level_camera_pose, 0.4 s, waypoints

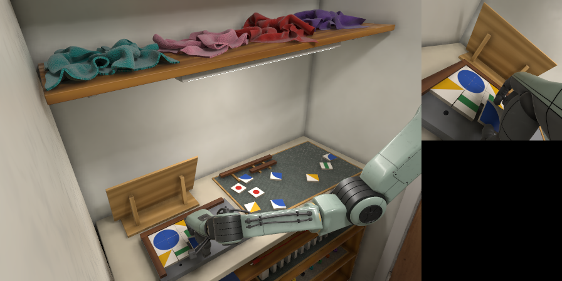R -90 723 626, -10 98 18, -50 -20 84, 27, tips 22 24 129, 22 88 130, 8 54 76, -14 51 68. Camera 769, -3 48 88, 100 6 0
R478681407490598518450480584027t500500500i500500500m500500500r500500500

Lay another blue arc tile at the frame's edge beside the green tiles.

R478682407490598517450480584012t501508498i501493498
